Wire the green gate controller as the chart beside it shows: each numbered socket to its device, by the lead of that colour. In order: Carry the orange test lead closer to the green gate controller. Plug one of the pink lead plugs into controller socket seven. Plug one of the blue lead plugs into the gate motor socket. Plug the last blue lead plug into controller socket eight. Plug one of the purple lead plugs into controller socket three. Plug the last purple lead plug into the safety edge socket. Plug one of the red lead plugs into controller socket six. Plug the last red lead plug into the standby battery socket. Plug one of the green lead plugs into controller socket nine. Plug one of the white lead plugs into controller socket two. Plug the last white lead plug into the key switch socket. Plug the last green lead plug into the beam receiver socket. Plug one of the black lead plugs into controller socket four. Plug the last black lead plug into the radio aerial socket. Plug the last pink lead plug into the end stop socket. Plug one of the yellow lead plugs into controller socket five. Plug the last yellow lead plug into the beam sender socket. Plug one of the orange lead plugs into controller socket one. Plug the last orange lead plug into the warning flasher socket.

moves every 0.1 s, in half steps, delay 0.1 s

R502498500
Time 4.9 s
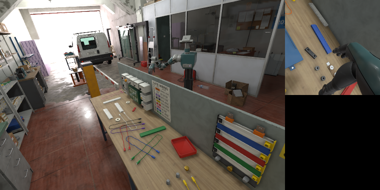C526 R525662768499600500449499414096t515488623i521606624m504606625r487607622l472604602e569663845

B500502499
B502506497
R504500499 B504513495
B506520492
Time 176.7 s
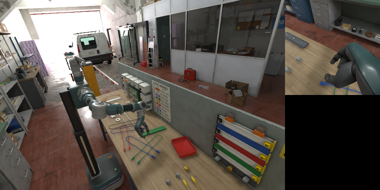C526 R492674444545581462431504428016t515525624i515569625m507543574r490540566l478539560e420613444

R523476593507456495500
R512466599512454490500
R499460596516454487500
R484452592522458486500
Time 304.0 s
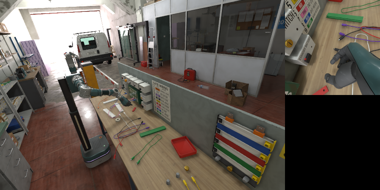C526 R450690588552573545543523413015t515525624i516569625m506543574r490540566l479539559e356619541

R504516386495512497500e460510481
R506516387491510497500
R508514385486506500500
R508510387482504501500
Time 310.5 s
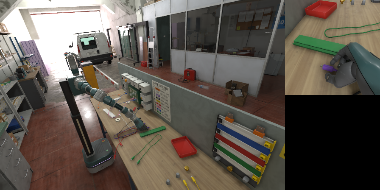C526 R489723522554581523535503406012t515527624i515566625m506543574r490540566l479539560e390630536

Rt500504500i500497500
hold
Rt500504500i500497500
Rt500504500i500496500
hold
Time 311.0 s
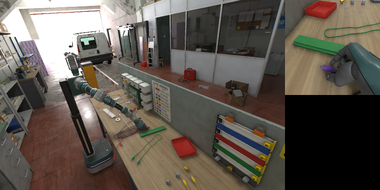C526 R489723522554581522535503406008t515531624i515565625m506543574r490540566l479539560e390631536

Rt500503500i500495500
R497500505t500503500i500495500
Rt499503500i500495500
Rt500499500i500498499
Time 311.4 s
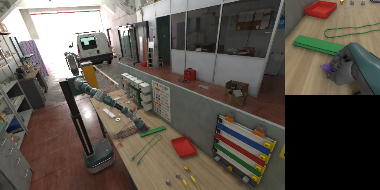C526 R489723522554581522535503406003t515534624i516562626m506543574r490540566l479539560e390631536

Rt501504499i501494498m500500499r500500499l500500499
Rt501509497i501491497m500500497r500500497l500500497
Rt501512496i502490497l501500497
Rm500500497r500500497
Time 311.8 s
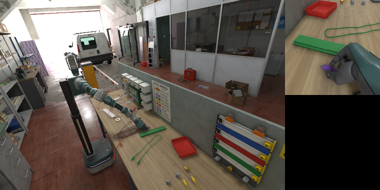C526 R489723522554581522535503406002t515534624i516560625m506543573r490540565l478539559e390631536

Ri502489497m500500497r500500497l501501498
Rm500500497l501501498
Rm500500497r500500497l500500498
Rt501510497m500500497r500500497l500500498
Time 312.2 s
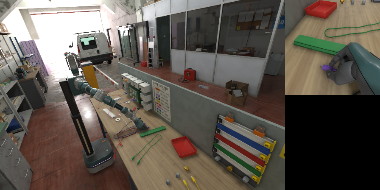C526 R489723522554581523535503406001t515535624i516560626m507544569r490540561l479540556e390631536

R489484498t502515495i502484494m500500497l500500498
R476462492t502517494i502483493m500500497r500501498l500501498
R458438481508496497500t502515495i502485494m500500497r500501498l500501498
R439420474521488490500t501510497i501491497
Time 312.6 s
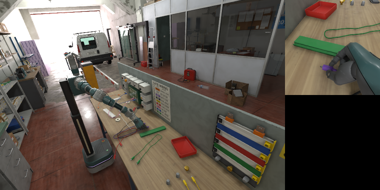C526 R487720522554581523535503406001t515535624i516559625m507544565r490540558l479540553e388628533

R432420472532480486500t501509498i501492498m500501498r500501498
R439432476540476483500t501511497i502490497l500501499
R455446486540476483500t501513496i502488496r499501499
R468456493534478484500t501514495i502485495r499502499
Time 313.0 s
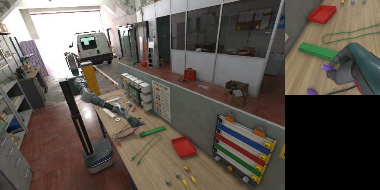C526 R475704517557570544546517413001t515535624i516559626m507545563r490541556l478541551e369620517

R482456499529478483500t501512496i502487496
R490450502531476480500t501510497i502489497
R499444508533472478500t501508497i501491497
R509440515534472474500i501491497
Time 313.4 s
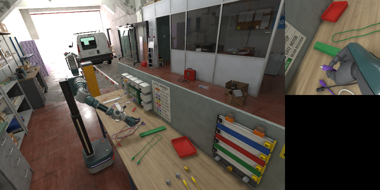C526 R471694517555549567562529428001t515536624i516559626m507545563r490543556l478542551e362617513

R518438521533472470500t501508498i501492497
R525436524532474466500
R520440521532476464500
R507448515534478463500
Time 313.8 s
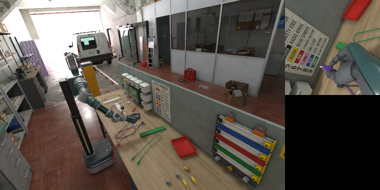C526 R475681521547521586581529449002t515535624i516559625m507545563r490543556l478542551e368619516

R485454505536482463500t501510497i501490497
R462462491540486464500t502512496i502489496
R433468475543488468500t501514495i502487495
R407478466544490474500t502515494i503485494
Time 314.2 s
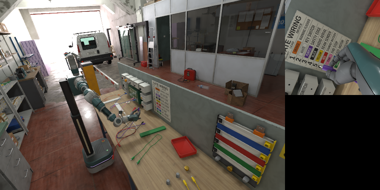C526 R473670522536487592593517466001t515535624i516559625m507545563r490543556l478542551e377626522

R393476460545490478500t502517494i503483494
R391466461544486482500
R413440479536480487500t502517494
R448406507527476493500i503482493
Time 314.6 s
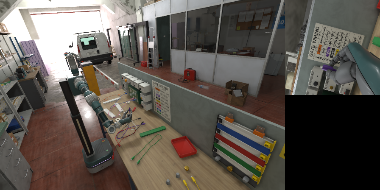C526 R453664513524454586597510478001t516536624i516559625m507545563r490543556l478542551e375631522

R477382529521472494500
R486374537517468495500
R488374537516466497500
R488374535516466499500
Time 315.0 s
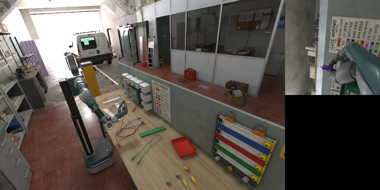C526 R445641516505439579600507499001t516536624i517559626m507545563r490543556l478542551e367618516

R488374533514464500500
R488374533514462501500
R488372533514460501500
R486372533514458501500
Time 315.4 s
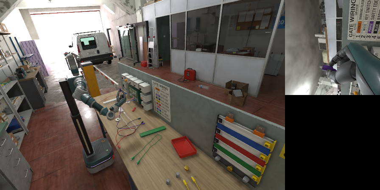C526 R442615522486431571597505525001t516536624i517559626m507545563r490543556l478542551e359610512

R485374531514454501500
R485376527514450501500
R484382525513448502500
R484386523513448504500
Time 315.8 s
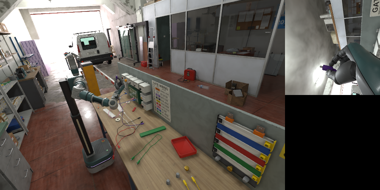C526 R439589527465423554583502555001t516536624i517559626m507545563r490543556l478542551e357607512

R483392519511448504500
R482400515511448502500
R484408513510446500500
R483416509508446499500
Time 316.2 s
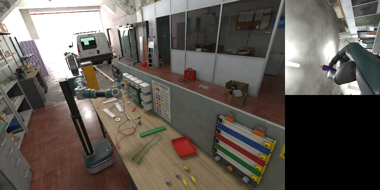C526 R435566530450419532557497582001t516536624i517559626m507545563r490543556l478542551e363610514

R483424507508448497500
R483430505508448497500
R480434504507446495500t503517493i502483493
R480440500509446492500e569500557
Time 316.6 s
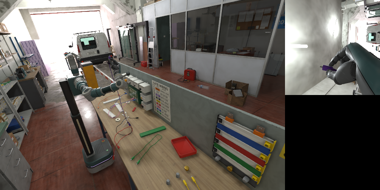C526 R432550530441419506522491597001t516536624i517559626m507545563r490543556l478542551e377617522

R479446496511448492500
R480452491510448490500
R480458489512448488500
R482462489516450487500
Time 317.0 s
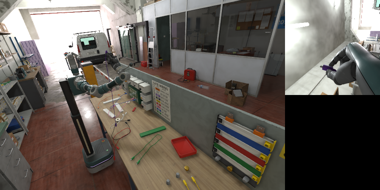C526 R429539527440424477483485597001t516536624i516559625m507545563r490543556l478542551e389616533

R481468485518452487500
R480472481520452484500
R480478479523454484500
R480482479526454485500
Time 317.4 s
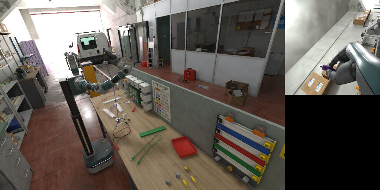C526 R426532523446434448448477583000t516536624i516559625m507545563r490543556l478542551e396614541

R482486477526458487500
R484488477527462489500
R484492480523470492500
R488494488517478495500
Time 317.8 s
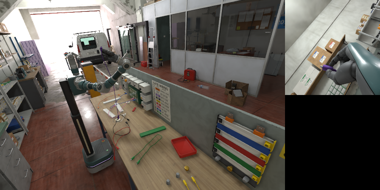C526 R424530517460451422424470558000t516536624i516559625m507545563r490543556l478542551e399615546

R491496494511488496500
R493498497504494497500
hold
hold
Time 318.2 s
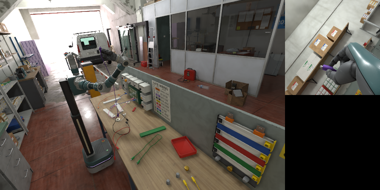C526 R424530514468460414417468546000t516536624i516559625m507545563r490543556l478542551e400615547

hold
hold
R492498501
R490498502
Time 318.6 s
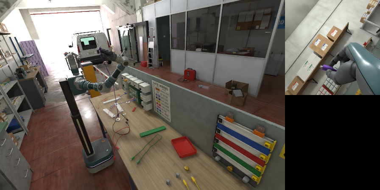C526 R424530514468459414417468546000t516536624i516559625m507545563r490543556l478542551e400616547

hold
R494498501
hold
hold
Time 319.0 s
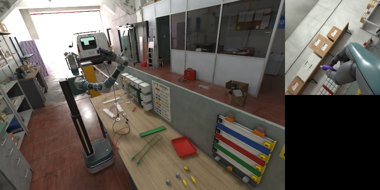C526 R423530514468459415417468546000t516536624i516559625m507545563r490543556l478542551e399616547

hold
hold
R496492513495510505500
R497484527490520510500
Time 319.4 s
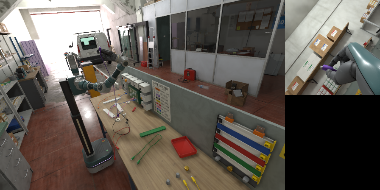C526 R423530514468459415417468546000t516536624i516559625m507545563r490543556l478542551e400616547

R497480541484532515500
R498480547481540518500
R500484547481544520500
R502490544481546520500
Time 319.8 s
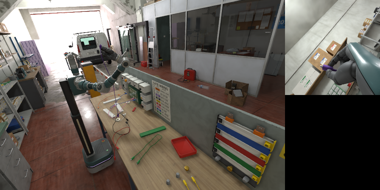C526 R423526522456447427432466565000t516536624i516559625m507545563r490543556l478542551e398614545

R501496542481548518500
R499500541482548515500
R497502539484548513500
R493504540484548513500
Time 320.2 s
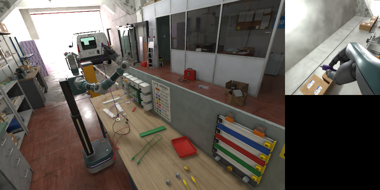C526 R424524532443433452463469588000t516536624i516559625m507545563r490543556l478542551e394615539

R491504538482550513500
R486504537482550511500
R484504535484548511500
R480504538484548511500e433498445
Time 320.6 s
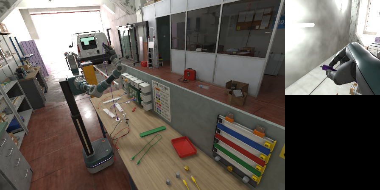C526 R423525541438424482499478598001t516536624i516559625m507545563r490543556l478542551e385616528

R478504536484546511500
R479502532485540509500
R482500526489530506500
R487500519493520505500t501514495i502485494
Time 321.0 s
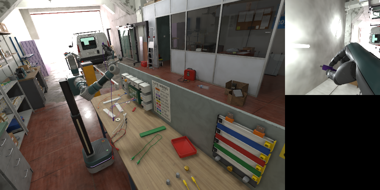C526 R420526549442419511532490594001t516536624i516559625m507545563r490543556l478542551e370614517

R492500510496510503500t500508498i501491497
R494500503498504500500t500507499i501493498
Rt501507498
R496498503
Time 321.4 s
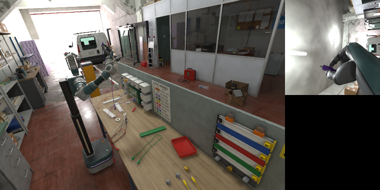C526 R419526552446418519541494591001t516535624i516559625m507545563r490543556l478542551e364612514

hold
hold
hold
hold
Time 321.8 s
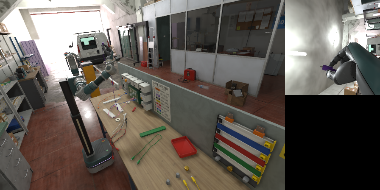C526 R419526552446418519541494591001t516535624i516559626m507545563r490543556l478542551e364612514

hold
hold
hold
hold
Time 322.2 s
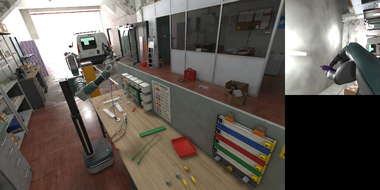C526 R419526552445418519541494591001t516535624i516559626m507545563r490543556l478542551e364612514

hold
hold
hold
hold
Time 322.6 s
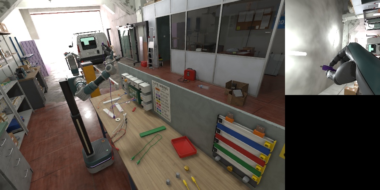C526 R419526552445418519541494591001t516535624i516559626m507545563r490543556l478542551e364612514

hold
hold
hold
Rt499508498
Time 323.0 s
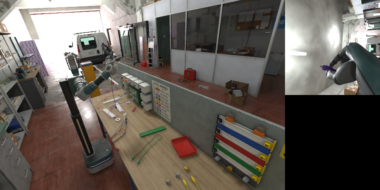C526 R419526552445418519541494591001t516535624i516559626m507545563r490543556l478542551e364612514

hold
hold
hold
hold
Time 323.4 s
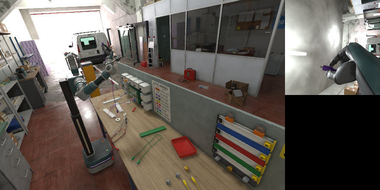C526 R419526552445418519541494591001t515536624i516559626m507545563r490543556l478542551e364612514

hold
hold
Rt502508497
hold
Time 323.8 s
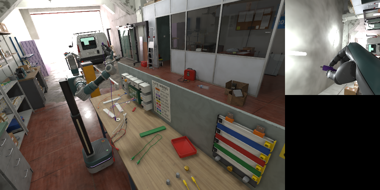C526 R419526552445418519541494591001t515536624i516559626m507545563r490543556l478542551e364612514

hold
hold
hold
hold
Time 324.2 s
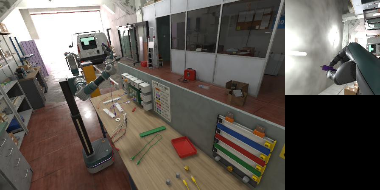C526 R419526552445418519541494591001t516536624i516559626m507545563r490543556l478542551e364612514

hold
hold
hold
hold
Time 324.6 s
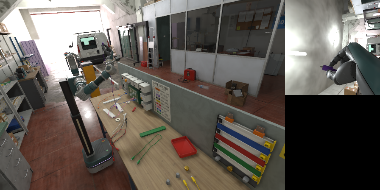C526 R419526552445418519541494591001t516536624i516559626m507545563r490543556l478542551e364612514

hold
hold
hold
hold
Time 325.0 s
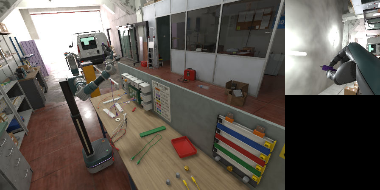C526 R419526552445418519541494591001t516536624i516559626m507545563r490543556l478542551e364612514

hold
hold
hold
R504504501500512500500
